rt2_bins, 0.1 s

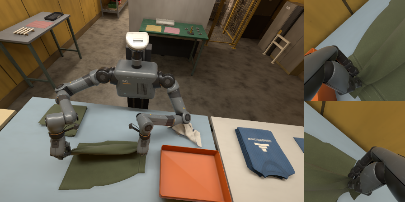R 551 -329 162, -18 1 -98, 98 -2 -18, 2, tips 16 34 124, 24 52 125, 6 54 125, -13 47 121. L 478 75 88, -23 1 -97, -97 2 23, 1, tips 18 -34 124, 24 -51 125, 6 -51 125, -13 -48 121. Base. Camera 840 89 959, -67 3 -74, -4 100 8

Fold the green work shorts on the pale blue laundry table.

0 133 128 122 127 137 128 255 128 128 128 128 128 128 128 128 128 128 128 128 131 128 126 129 133 128 255 128 128 128 128 128 128 128 128 128 128 128 128 128 128 128
